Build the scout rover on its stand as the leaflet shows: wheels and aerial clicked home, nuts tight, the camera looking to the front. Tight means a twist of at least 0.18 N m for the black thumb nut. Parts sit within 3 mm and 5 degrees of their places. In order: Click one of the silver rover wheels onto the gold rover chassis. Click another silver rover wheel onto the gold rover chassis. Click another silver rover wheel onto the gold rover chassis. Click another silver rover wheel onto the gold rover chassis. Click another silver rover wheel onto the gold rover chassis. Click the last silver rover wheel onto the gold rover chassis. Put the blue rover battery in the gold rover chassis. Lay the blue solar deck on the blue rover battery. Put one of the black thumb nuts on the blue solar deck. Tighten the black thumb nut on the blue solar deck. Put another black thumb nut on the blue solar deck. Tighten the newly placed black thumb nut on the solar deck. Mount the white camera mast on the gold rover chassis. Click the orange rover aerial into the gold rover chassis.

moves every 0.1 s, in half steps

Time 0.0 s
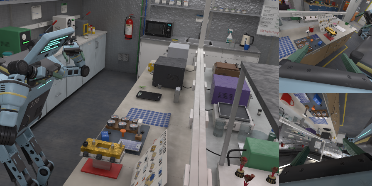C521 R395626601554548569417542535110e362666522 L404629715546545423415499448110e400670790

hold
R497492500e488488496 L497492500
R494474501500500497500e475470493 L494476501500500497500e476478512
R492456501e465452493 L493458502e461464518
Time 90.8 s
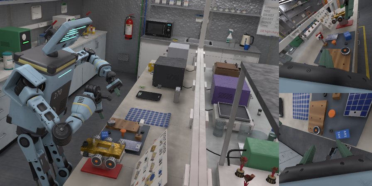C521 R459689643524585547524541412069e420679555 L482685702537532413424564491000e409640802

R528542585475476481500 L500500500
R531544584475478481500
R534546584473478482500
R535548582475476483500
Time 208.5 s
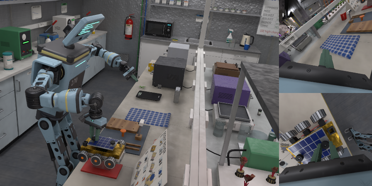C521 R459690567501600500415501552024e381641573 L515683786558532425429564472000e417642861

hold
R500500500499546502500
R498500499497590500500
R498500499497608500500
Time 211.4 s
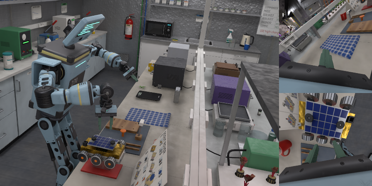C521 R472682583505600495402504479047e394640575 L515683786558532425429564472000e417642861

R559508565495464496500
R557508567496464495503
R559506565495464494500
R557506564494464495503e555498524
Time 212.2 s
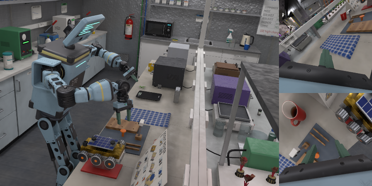C521 R497684611515598491427505432061e418642585 L515683786558532425429564472000e417642861

R557506567495464494500
R557508567494464495503
R557506567494464495500
R559506565494464495503e550496546
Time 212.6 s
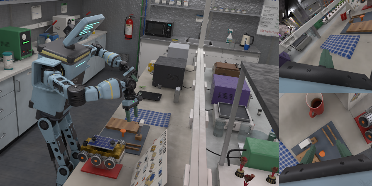C521 R509686626521597492448504415067e430643594 L515683786558532425429564472000e417642861

R557506567494464495500e548494549
R554504564495466496503
R549506558495470496500
R537512544498478496500
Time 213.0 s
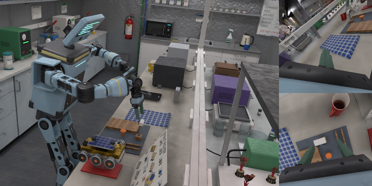C521 R521687639526596493471501404073e440642605 L515683786558532425429564472000e417642861

R522518527498486496500
R511518511498492499500
R505514504
R502510501
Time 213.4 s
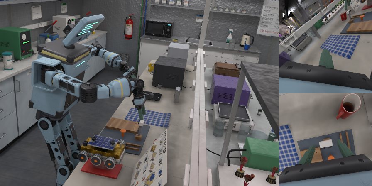C521 R524690643528596494478500402073e442644608 L515683786558532425429564472000e417642861

hold
hold
hold
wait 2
R499516502500500497500
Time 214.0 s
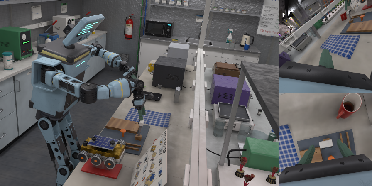C521 R524691643528596494478501402073e442644608 L515683786558532425429564472000e417642861

R499532502501500496500
R499542502501500496500
R500540500501500496500
R499538502
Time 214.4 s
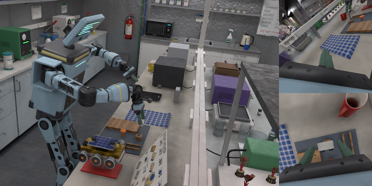C521 R524700643531595495478502402073e441649607 L515683786558532425429564472000e417642861

R499530502
R499516502
R500506500
hold
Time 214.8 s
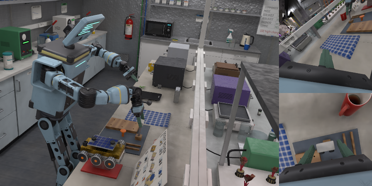C521 R524703643531595495478502402073e440651607 L515683786558532425429564472000e417642861

R500500500500500500467
hold
hold
hold
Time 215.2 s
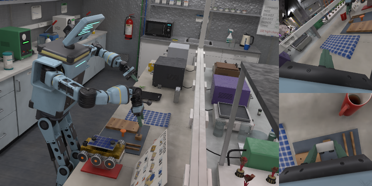C521 R524703644531595495478502402051e440651607 L515683786558532425429564472000e417642861

hold
hold
R500482500e501484498
R500462500
R500444500
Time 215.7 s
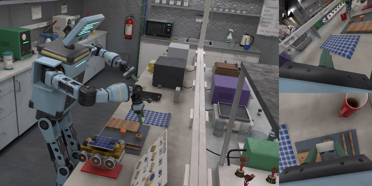C521 R524697643531595495478502402051e440648607 L515683786558532425429564472000e417642861

R495440496
R477432480
R456434459498502499500
R437444441498502496500
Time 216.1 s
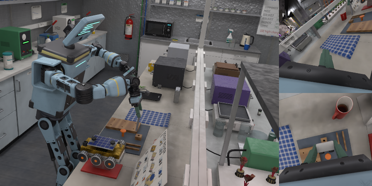C521 R517684638532595494477501403051e437643601 L515683786558532425429564472000e417642861

R424456434e429478428
R419462431497500498500e421478432
R419462431
R419460431497502498500
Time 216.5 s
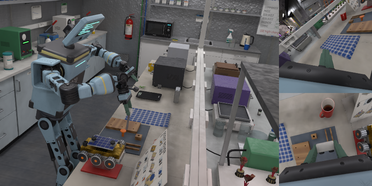C521 R500675623535593492477500403051e420638587 L515683786558532425429564472000e417642861

R418464430497502498500
R419462431497500498500
R421462429497500498500
R419462431497502498500
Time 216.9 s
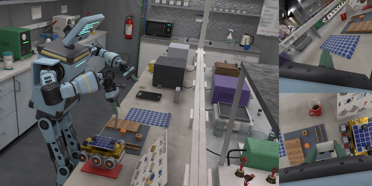C521 R483667608537592489477498403051e400637577 L515683786558532425429564472000e417642861

R419462431498502496500
R419462431
R421462429497500498500
R423466426497502498500
